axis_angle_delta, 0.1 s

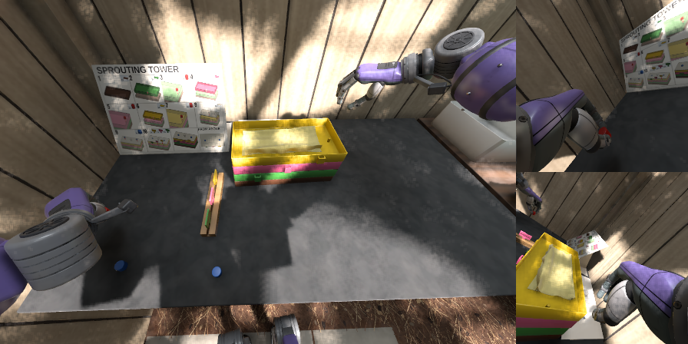R 596 -380 207, 29 23 -93, 53 77 36, 20, tips 15 29 124, 20 64 125, 4 64 125, -12 65 121. L 430 310 101, 34 16 -93, -69 -63 -36, 5, tips 15 -32 124, 16 -59 125, 6 -45 64, -11 -42 56. Base. Camera 169 -16 481, 61 -13 -78, -21 -98 0

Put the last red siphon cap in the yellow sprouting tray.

right position: 0.0 0.0 0.0; rotation: 0.94 0.21 0.27 0.1; gripper: 2.1; thumb: 0.0 0.0 0.0; index: 0.0 0.0 0.0; middle: 0.0 0.0 0.0; ring: 0.0 0.0 0.0
left position: 1.8 -3.6 1.1; rotation: -0.02 0.04 -1.00 2.5; gripper: 0.0; thumb: 0.2 -1.6 -0.6; index: 0.2 1.5 -0.6; middle: 0.0 0.0 0.0; ring: 0.0 0.0 0.0
